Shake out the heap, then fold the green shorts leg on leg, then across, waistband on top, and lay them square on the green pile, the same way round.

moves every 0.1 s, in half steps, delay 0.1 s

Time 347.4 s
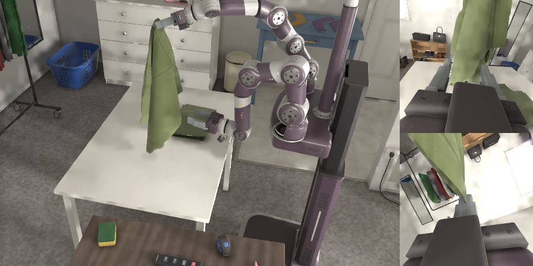C536 R461649637410541516473476407003e579636648 L498740614408497540540500592061e554674590

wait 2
R504496502497502501500
R504496502493506501500
R502498501488508502500
R502498501486510503500
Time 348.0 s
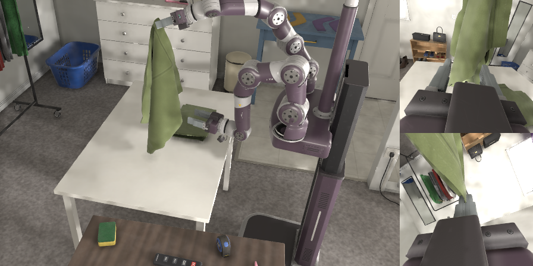C536 R461649637410541517470473409003e578637648 L498740614408497540540500592061e554674590

R502498501486510503500
R502498501484510502500
R502498501483512504500
R501498503483512504500
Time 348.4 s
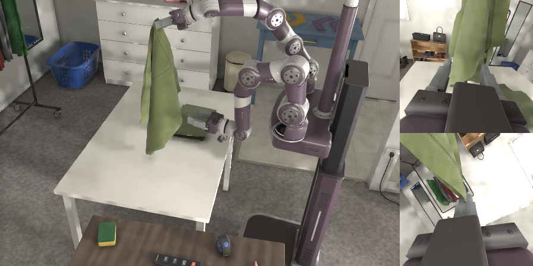C536 R460649637411542519464462415003e577638647 L498740614408497540540500592061e554674590

R501498503483512504500
R501498503483512504500
R501496503483512504500
R501498503483510504500
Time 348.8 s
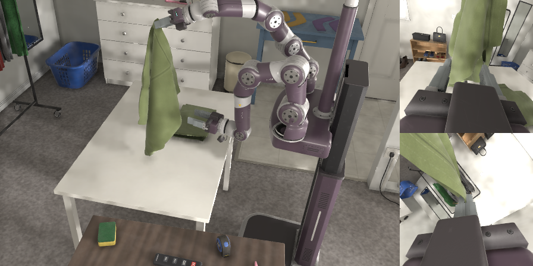C536 R460650638412543522458452423003e575639646 L498740614408497540540500592061e554674590

R502498501483510504500
R502498501483512504500
R501498503483512504500
R501496503485512504500
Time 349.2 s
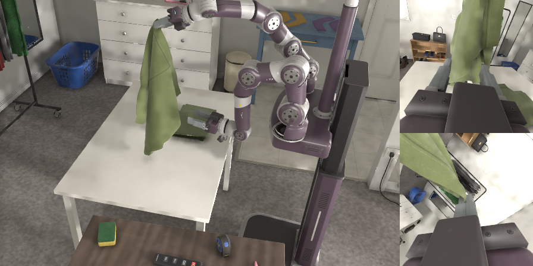C536 R459650638413543523453442434003e574641645 L498740614408497540540500592061e554674590

R503498503485512504500
R504496502482512506500
R504498502483510504500
R501498503483510504500
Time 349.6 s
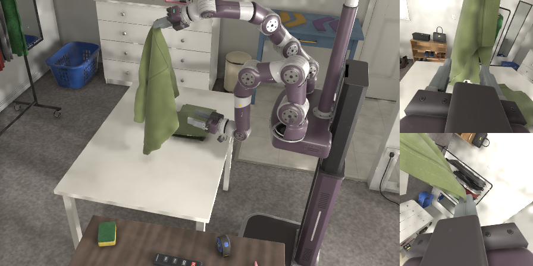C536 R459650638414544526449433445003e572643644 L498740614408497540540500592061e554674590

R501498503485512504500
R501498503484512506500
R502496501484512506500
R502498501483512504500
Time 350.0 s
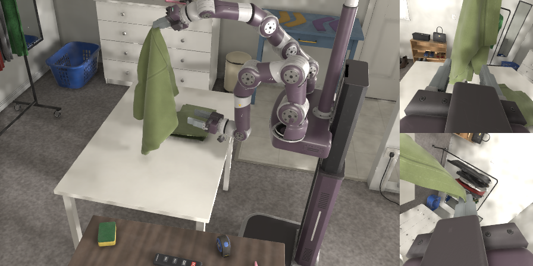C536 R458650638415544528448426457003e570644644 L498740614408497540540500592061e554674590

R502498501483512504500
R503500503485510504500
R505498504491506505500
R506496502
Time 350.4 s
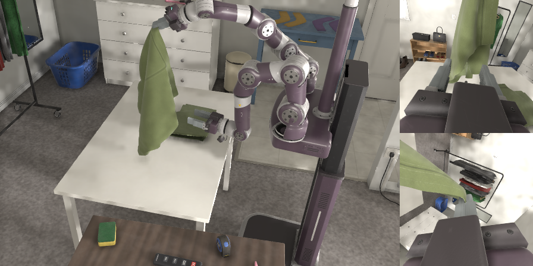C536 R458651638416545530447421470003e568647643 L498740614408497540540500592061e554674590

hold
hold
hold
hold
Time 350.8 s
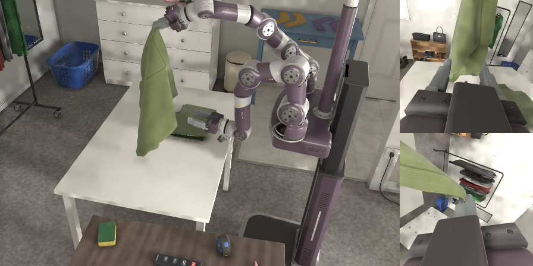C536 R458651638416545530447421470003e569647643 L498740614408497540540500592061e554674590

hold
hold
hold
hold
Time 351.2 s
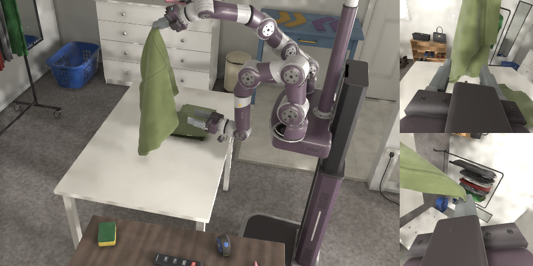C536 R458651638416545530447421470003e569647643 L498740614408497540540500592061e554674590

hold
hold
hold
hold
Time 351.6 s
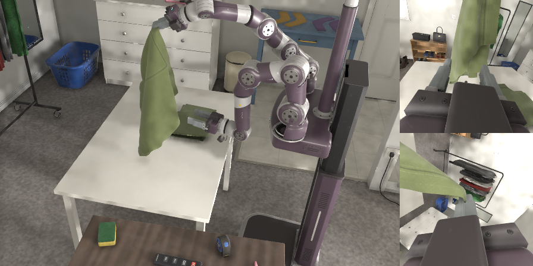C536 R458651638416545530447421470003e569647643 L498740614408497540540500592061e554674590

hold
hold
hold
hold
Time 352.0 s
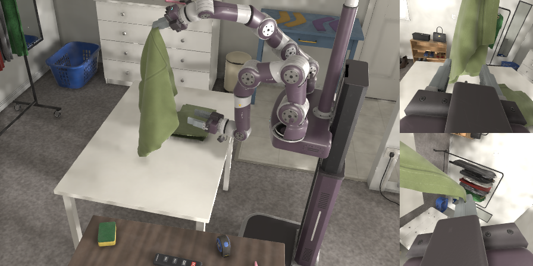C536 R458651638416545530447421470003e569647643 L498740614408497540540500592061e554674590

hold
hold
hold
hold
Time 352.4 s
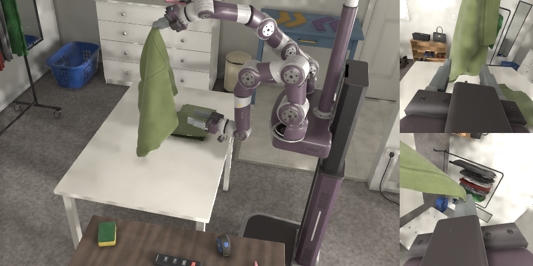C536 R458651638416545530447421470003e569647643 L498740614408497540540500592061e554674590

hold
hold
hold
hold
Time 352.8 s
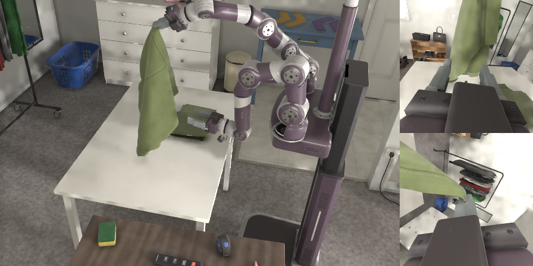C536 R458651638416545530447421470003e569647643 L498740614408497540540500592061e554674590

hold
hold
hold
hold
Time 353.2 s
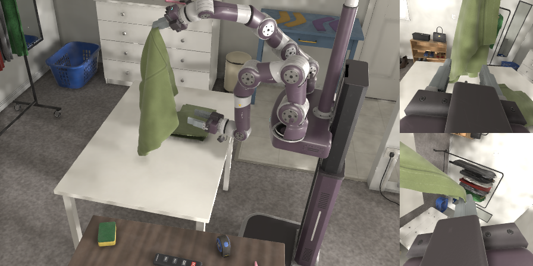C536 R458651638416545530447421470003e569647643 L498740614408497540540500592061e554674590

hold
hold
hold
hold
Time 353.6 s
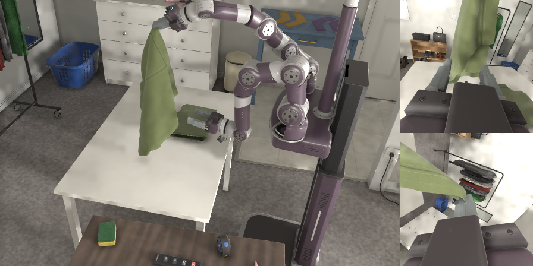C536 R458651638416545530447421470003e569647643 L498740614408497540540500592061e554674590

hold
hold
hold
hold
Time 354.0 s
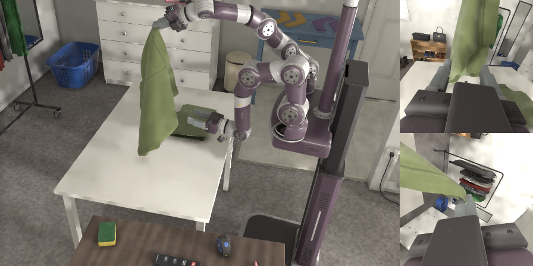C536 R458651638416545530447421470003e569647643 L498740614408497540540500592061e554674590

hold
hold
hold
hold
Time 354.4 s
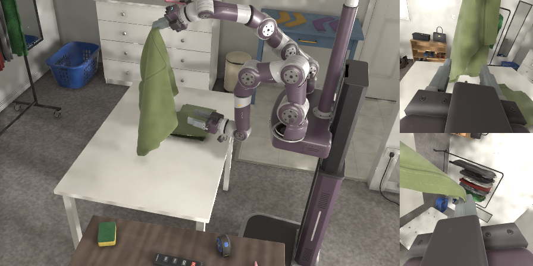C536 R458651638416545530447421470003e569647643 L498740614408497540540500592061e554674590

hold
hold
hold
hold
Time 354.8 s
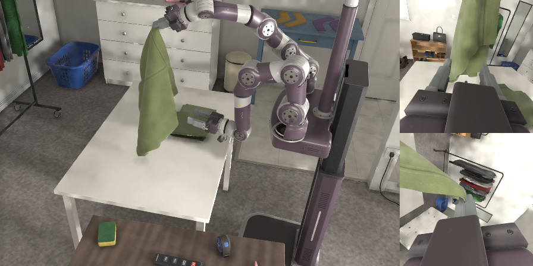C536 R458651638416545530447421470003e569647643 L498740614408497540540500592061e554674590

hold
hold
hold
hold
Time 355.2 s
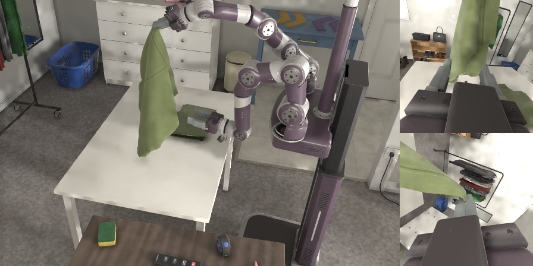C536 R458651638416545530447421470003e569647643 L498740614408497540540500592061e554674590

hold
hold
hold
hold
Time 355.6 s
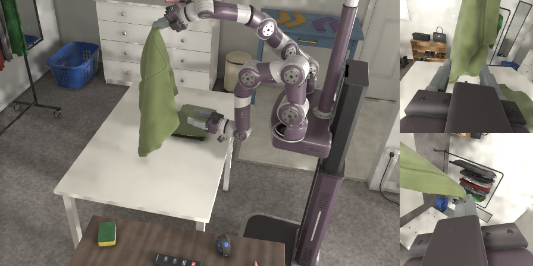C536 R458651638416545530447421470003e569647643 L498740614408497540540500592061e554674590

hold
hold
hold
hold
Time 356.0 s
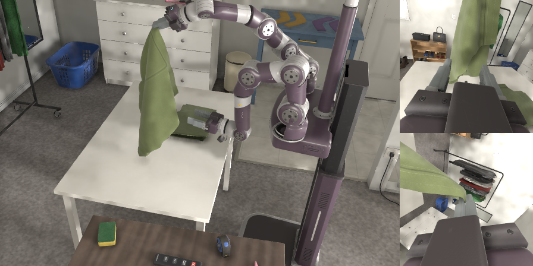C536 R458651638416545530447421470003e569647643 L498740614408497540540500592061e554674590

hold
hold
hold
hold
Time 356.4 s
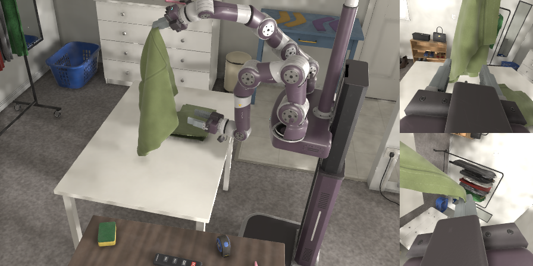C536 R458651638416545530447421470003e569647643 L498740614408497540540500592061e554674590

hold
hold
hold
hold
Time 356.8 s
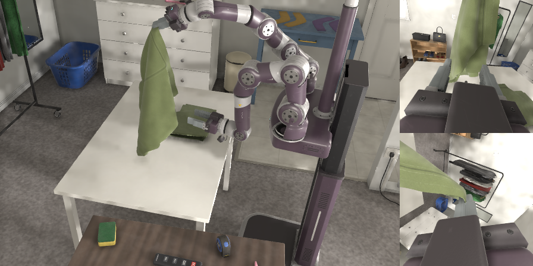C536 R458651638416545530447421470003e569647643 L498740614408497540540500592061e554674590

hold
hold
hold
hold
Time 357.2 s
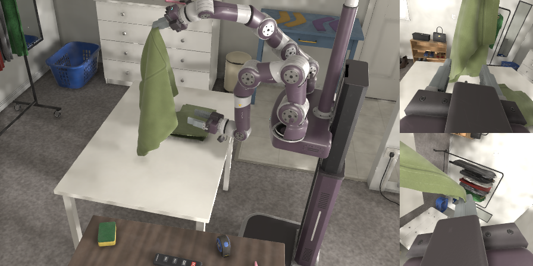C536 R458651638416545530447421470003e569647643 L498740614408497540540500592061e554674590

hold
hold
hold
hold
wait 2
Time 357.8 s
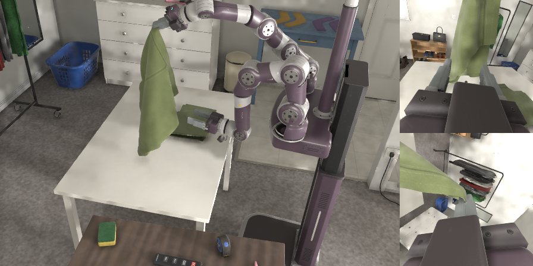C536 R458651638416545530447421470003e569647643 L498740614408497540540500592061e554674590

hold
hold
hold
hold
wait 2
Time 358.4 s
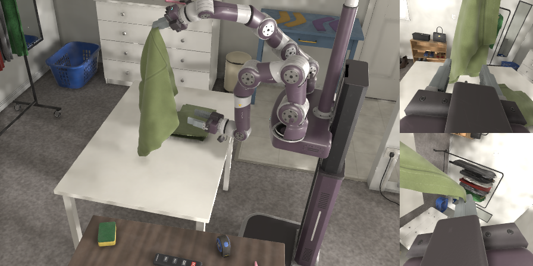C536 R458651638416545530447421470003e569647643 L498740614408497540540500592061e554674590

hold
hold
hold
hold
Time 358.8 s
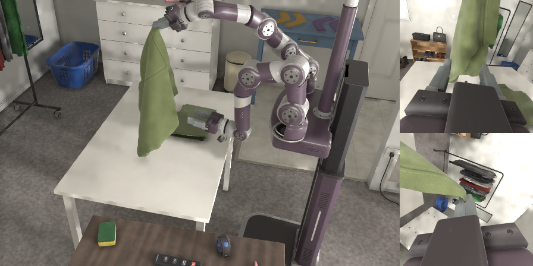C536 R458651638416545530447421470003e569647643 L498740614408497540540500592061e554674590

hold
L506490516501494498500
L511482531500488496497e517476551
Re496504500 L514474548499478493500
L516468559499472493500
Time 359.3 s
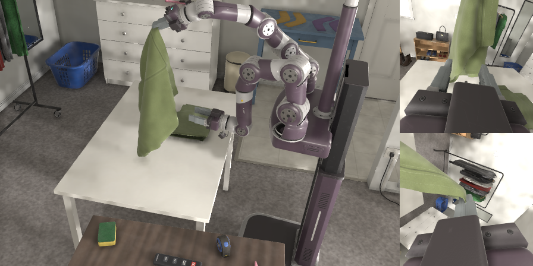C536 R458650638416545530447421470003e569646643 L499738618406499535535500594058e556672595

L515466561499470493500
R504494500497500501500 L511466555499470491500
L508472547499470491500
L503476543500468489497
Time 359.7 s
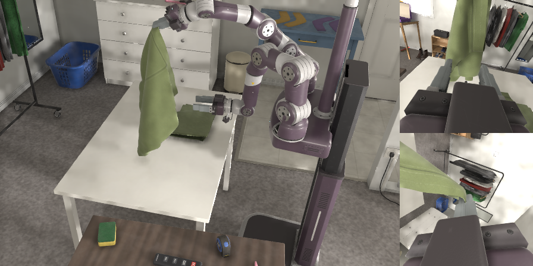C536 R458650638416545529447421471003e568647643 L501732630401504514514500599058e568663608

L501480539500468489500
L498482534503470488500
L500488520501480492500
L501494507e505502498
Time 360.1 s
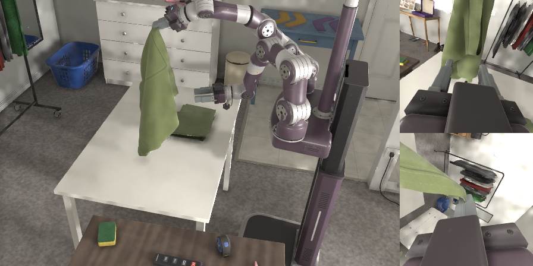C536 R458651638416546529447421471003e568647643 L500728638401512492492498600055e573660615

Re500500500 L501496503500498500500e508510486
L495490511502488496500
L492486523503476493500
L496492520503482493500e497506516
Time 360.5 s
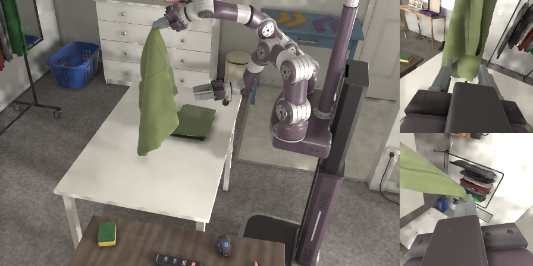C536 R458650638416545529447421471003e568647643 L500727640402514485484498599055e574661615

Re498504499 Le504512495
L499494502500496500500
L493490510500486496500e495512511
Re500498500 L487488520501478492500e488518523
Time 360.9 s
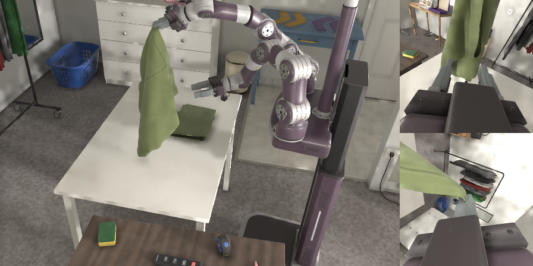C536 R458650638416546529447421471003e568647643 L499726642404517477476498597055e574663616

R503498503 L490492519503482493500e491516516
Le497514501
Re498500499 L501498503500498500497e503516493
L491492507500488496497e490516513
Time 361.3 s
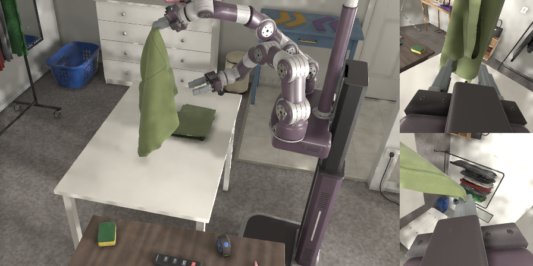C536 R458651639416546529447421471003e568648643 L496725645408521467466498594055e573666619

L480490516501476492500
L479494519502476490500
L483496514503482493500
L491496505502490496500
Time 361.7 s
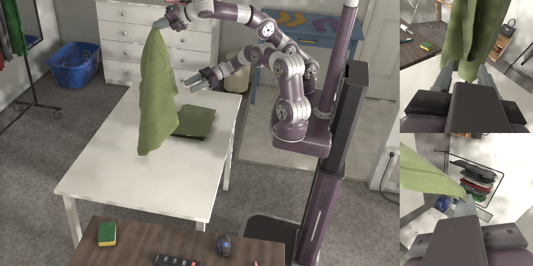C536 R458651639416546529447421471003e568647643 L492724648415527455453500588052e569670624

hold
hold
hold
hold
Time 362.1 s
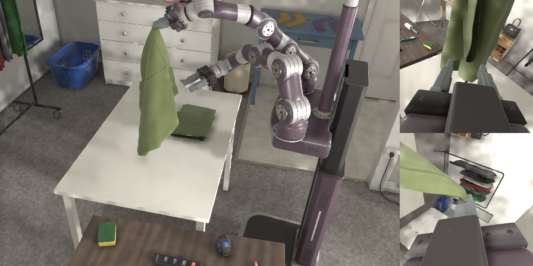C536 R458650638416545529447421471003e569647643 L492724648417528452450500587052e568671625

hold
hold
hold
hold
hold
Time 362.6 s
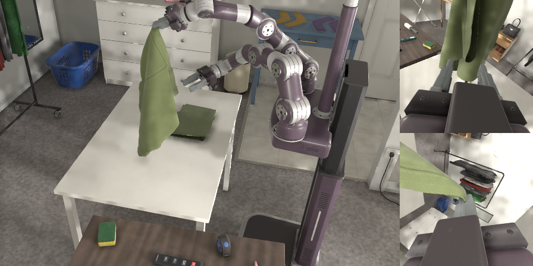C536 R458651639416546529447421471003e569647643 L491724649417528452450500587052e568671625

hold
hold
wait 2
L496498500
L487500499
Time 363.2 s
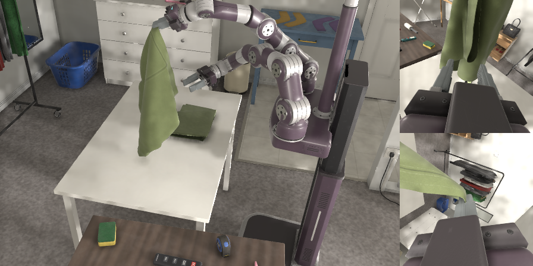C536 R458651639416546529447421471003e569647643 L491724649417528452450500587052e568671625

L477502497
L470502494500500500503
L466504492
L469504491
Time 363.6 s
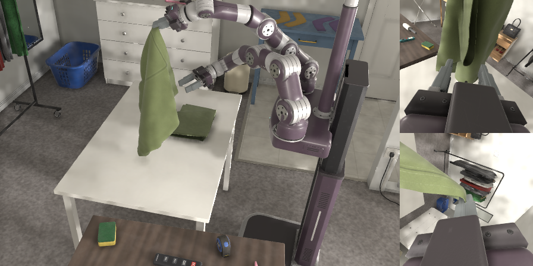C536 R458651639416546529447421471003e569647643 L486725648417528452450500587055e565672625

L472504490
L472504488
L471506486
L472508484
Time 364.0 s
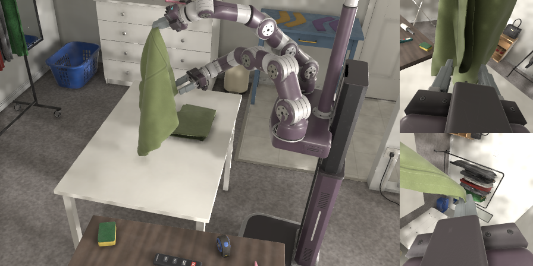C536 R458651639416546529447421471003e569647643 L479726646417528452450500587055e561674625

L473506482
L475506483
L481506483
L488504486
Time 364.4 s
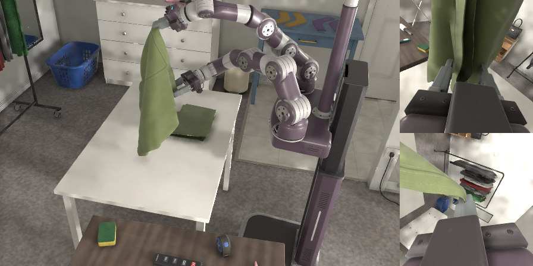C536 R458651639416546529447421471003e569647643 L473728642417528452450500587055e558676623

L494500493
hold
hold
L504498500499500502497
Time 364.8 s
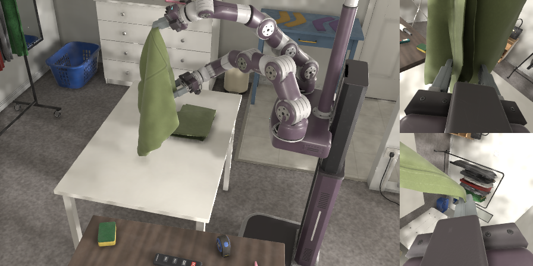C536 R458651638416546529447421471003e569647643 L471729641417528452450500587055e556676623

L504498500499500502496
L503498499500500500503
L503496499500500500486
hold
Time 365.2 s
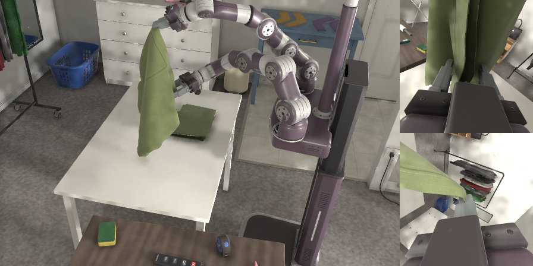C536 R458651639416546529447421471003e569647643 L471729641417527452450500587054e557676623

hold
hold
hold
hold
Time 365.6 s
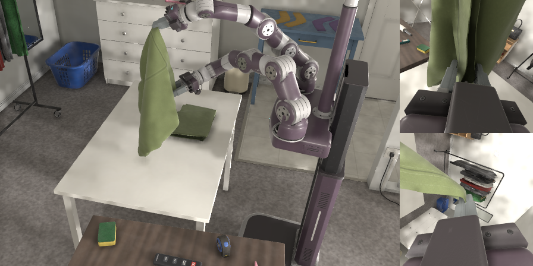C536 R458651639416546529447421471003e569647643 L472729641417527452450500587037e557676623

hold
hold
hold
hold
hold
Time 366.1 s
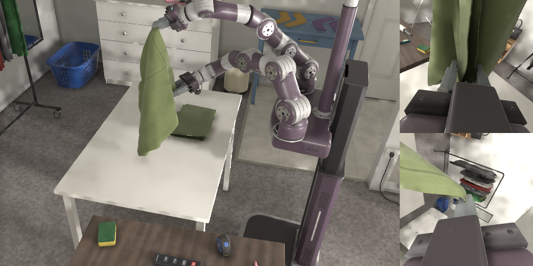C536 R458651639416546529447421471003e569647643 L471729641417527452450500587037e557676623

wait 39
L503498499500500500490
L503498499500500500490
L503498499500500500492
hold
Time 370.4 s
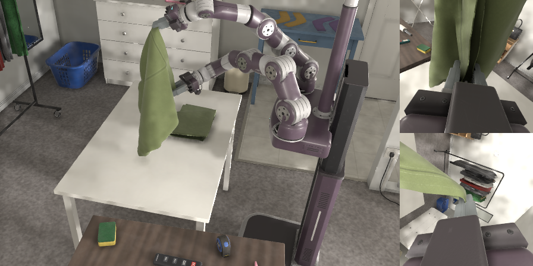C536 R458651639416546529447421471003e569647643 L471729641417527452450500587027e557676623

hold
hold
hold
hold
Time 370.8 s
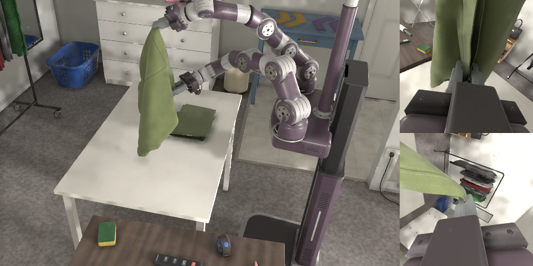C536 R458651639416546529447421471003e569647643 L471729641417527452450500587019e557676623

hold
hold
hold
hold
hold
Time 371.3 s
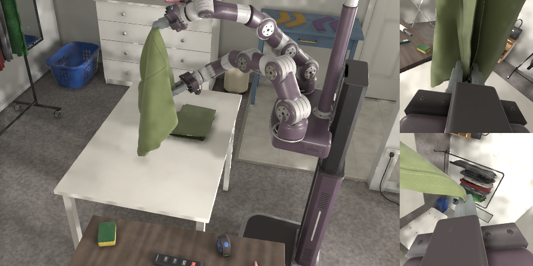C536 R458651639416546529447421471003e569647643 L471729641417527452450500587019e557676623

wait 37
L502498501502500501491
L502498501502500501491
L503498499500500500493
L503498499500500500495
hold
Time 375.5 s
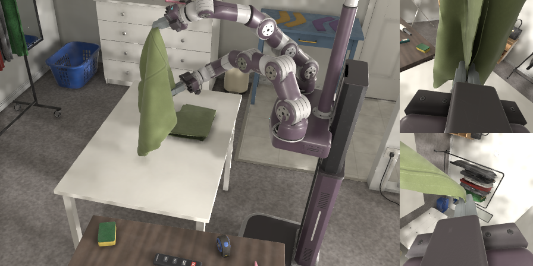C536 R458651639416546529447421471003e569647643 L471729641417528452450500587008e557676623

hold
hold
hold
hold
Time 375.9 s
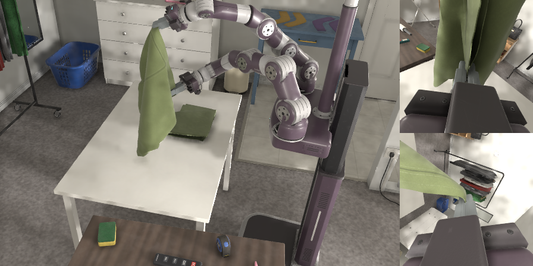C536 R458651639416546529447421471003e569647643 L471729641417528452450499587007e557676623

hold
hold
hold
hold
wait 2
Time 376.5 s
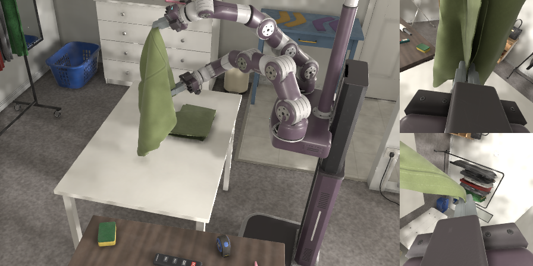C536 R458651639416546529447421471003e569647643 L471729641417528452450499587007e557676623

hold
hold
hold
hold
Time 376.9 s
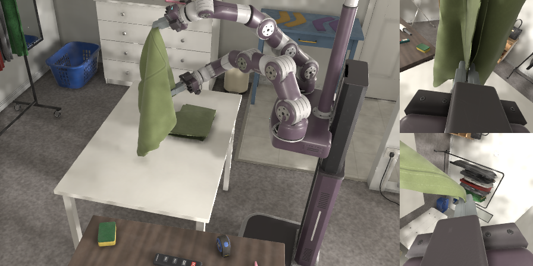C536 R458651639416546529447421471003e569647643 L471729641417528452450499587007e557676623

hold
hold
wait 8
R506498502499502502500 L502496490498506499500
R507498505497502501500 L502496479496516498500
